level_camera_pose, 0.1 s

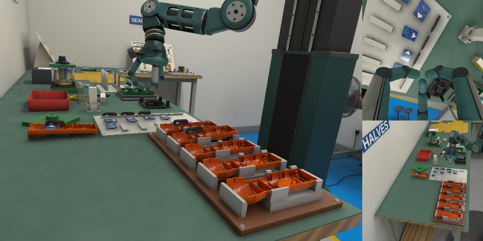R -103 140 827, -16 98 11, -40 -17 90, 13, tips 0 -15 136, 13 7 136, -12 7 136. Base. Camera 225, 2 27 96, 100 -8 0
R474535457484598511460483590013t500500500i500500500m500500500 B500500500

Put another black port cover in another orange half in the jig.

R474539457484598511460483590013t500501500i499500500
